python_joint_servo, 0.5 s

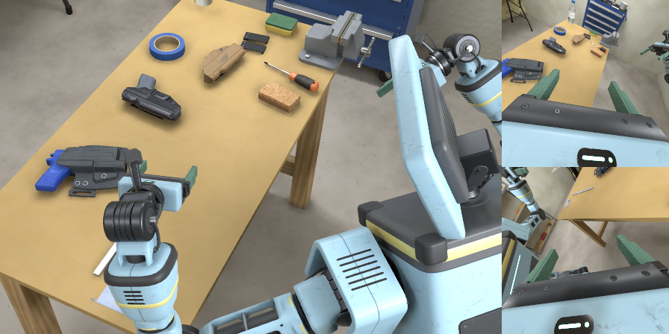R joints 97 30 -30 91 -70 89 -11, 540 -99 228, -11 88 -45, 90 -11 -43, 110. L joints 40 68 58 108 -71 93 -9, 400 502 331, 77 -50 -39, -51 -85 8, 92. Torso joints 301. Camera -412 673 1263, 61 -26 -75, -35 -93 4
right.servo_j([1.701, 0.521, -0.522, 1.595, -1.214, 1.550, -0.194])
right.gripper.move(0.110)
left.servo_j([0.696, 1.186, 1.011, 1.879, -1.248, 1.619, -0.162])
left.gripper.move(0.092)
torso.move(0.301)

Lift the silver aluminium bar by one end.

right.servo_j([1.702, 0.520, -0.521, 1.595, -1.213, 1.550, -0.193])
left.servo_j([0.526, 1.143, 1.067, 1.629, -1.296, 1.802, -0.582])
left.gripper.move(0.077)
